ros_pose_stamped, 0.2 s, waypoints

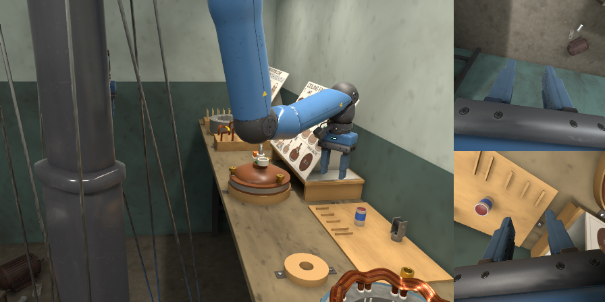R 470 -360 134, 0 1 -100, 17 99 1, 46. L 348 458 217, 19 18 -97, -67 74 0, 40. Base. Camera -521 -591 515, 81 49 -32, 52 -85 2
right_pose: {position: {x: 0.4696, y: -0.3600, z: 0.1336}, orientation: {x: -0.086, y: -0.996, z: -0.003, w: 0.001}}
right_gripper: {position: 0.0456}
left_pose: {position: {x: 0.3478, y: 0.4580, z: 0.2174}, orientation: {x: -0.358, y: 0.925, z: 0.049, w: 0.120}}
left_gripper: {position: 0.0399}
base: {forward: 0.0000, left: 0.0000, turn_left: 0.000}

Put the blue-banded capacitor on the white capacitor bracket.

right_pose: {position: {x: 0.4584, y: -0.4139, z: 0.1199}, orientation: {x: -0.172, y: -0.985, z: 0.001, w: 0.001}}
right_gripper: {position: 0.0461}
left_pose: {position: {x: 0.3479, y: 0.4576, z: 0.2175}, orientation: {x: -0.358, y: 0.925, z: 0.049, w: 0.119}}
base: {forward: -0.0001, left: 0.0001, turn_left: 0.000}
